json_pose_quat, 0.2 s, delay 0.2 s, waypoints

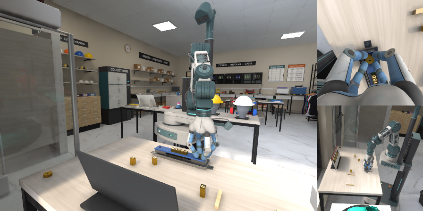R 257 363 52, 0 0 -100, 80 -59 0, 24, tips 0 -22 158, 21 0 157, 0 21 158, -22 0 157. Base. Camera 765 706 324, -62 -77 -12, -78 63 1
{"arm": {"position": [0.257, 0.363, 0.052], "rotation": [0.002, -0.893, -0.451, 0.001], "gripper": 0.024, "thumb": [0.000, -0.022, 0.158], "index": [0.021, 0.000, 0.157], "middle": [0.000, 0.021, 0.158], "ring": [-0.022, 0.000, 0.157]}, "base": [0.000, 0.000, 0.000]}

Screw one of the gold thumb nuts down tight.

{"arm": {"position": [0.257, 0.362, 0.053], "rotation": [0.002, -0.892, -0.452, 0.001], "gripper": 0.030, "thumb": [0.000, -0.026, 0.158], "index": [0.025, 0.000, 0.157], "middle": [0.000, 0.025, 0.158], "ring": [-0.026, 0.000, 0.157]}}
